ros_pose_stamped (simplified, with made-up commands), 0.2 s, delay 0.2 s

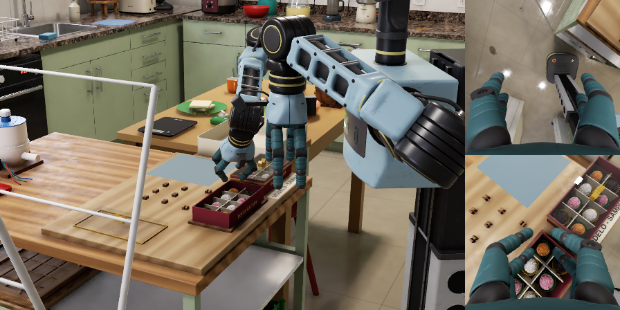R 362 -274 97, 11 -55 -82, -98 -19 0, 27, tips 18 -21 131, 19 22 131, -19 24 131, -19 -21 131. L 301 279 313, 0 0 -100, 0 -100 0, 112, tips 19 66 131, 19 -66 131, -19 -66 131, -19 66 131. Base. Camera 447 1339 708, -5 -94 -33, -100 5 0
right_pose: {position: {x: 0.3616, y: -0.2743, z: 0.0968}, orientation: {x: 0.736, y: -0.608, z: 0.229, w: 0.187}}
right_gripper: {position: 0.0268}
right_thumb: {thumb_x: 0.0185, thumb_y: -0.0215, thumb_z: 0.1313}
right_index: {index_x: 0.0186, index_y: 0.0216, index_z: 0.1307}
right_middle: {middle_x: -0.0186, middle_y: 0.0243, middle_z: 0.1312}
right_ring: {ring_x: -0.0186, ring_y: -0.0214, ring_z: 0.1315}
left_pose: {position: {x: 0.3013, y: 0.2790, z: 0.3131}, orientation: {x: 1.000, y: 0.000, z: -0.001, w: 0.001}}
left_gripper: {position: 0.1117}
left_thumb: {thumb_x: 0.0186, thumb_y: 0.0661, thumb_z: 0.1310}
left_index: {index_x: 0.0186, index_y: -0.0661, index_z: 0.1310}
left_middle: {middle_x: -0.0186, middle_y: -0.0661, middle_z: 0.1310}
left_ring: {ring_x: -0.0186, ring_y: 0.0661, ring_z: 0.1310}
base: {forward: 0.0000, left: 0.0000, turn_left: 0.000}

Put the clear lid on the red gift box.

right_pose: {position: {x: 0.3838, y: -0.2528, z: 0.1352}, orientation: {x: 0.413, y: -0.877, z: 0.107, w: 0.219}}
right_gripper: {position: 0.0286}
right_thumb: {thumb_x: 0.0185, thumb_y: -0.0224, thumb_z: 0.1313}
right_index: {index_x: 0.0186, index_y: 0.0225, index_z: 0.1307}
right_middle: {middle_x: -0.0186, middle_y: 0.0228, middle_z: 0.1307}
right_ring: {ring_x: -0.0186, ring_y: -0.0219, ring_z: 0.1314}
left_pose: {position: {x: 0.3020, y: 0.2794, z: 0.3128}, orientation: {x: 1.000, y: 0.000, z: -0.001, w: 0.001}}
